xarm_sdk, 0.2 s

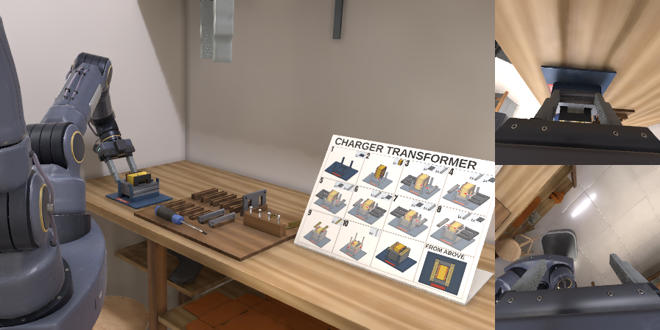R 346 -278 482, 0 0 -100, 0 -100 0, 110. L 196 667 60, 34 -47 -81, 81 59 0, 60. Base. Camera 260 -889 493, 20 95 -25, 98 -20 3
right.set_servo_cartesian([345.7, -278.3, 481.6, 180.0, 0.1, 0.0])
right.set_gripper_position(850)
left.set_servo_cartesian([196.4, 666.7, 60.2, 179.7, 35.4, 125.8])
left.set_gripper_position(461)
base.move(0.0, 0.0, 0.0)

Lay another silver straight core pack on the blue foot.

right.set_servo_cartesian([345.8, -278.6, 481.5, 180.0, 0.0, 0.0])
left.set_servo_cartesian([201.9, 658.5, 60.2, 179.7, 35.4, 125.8])
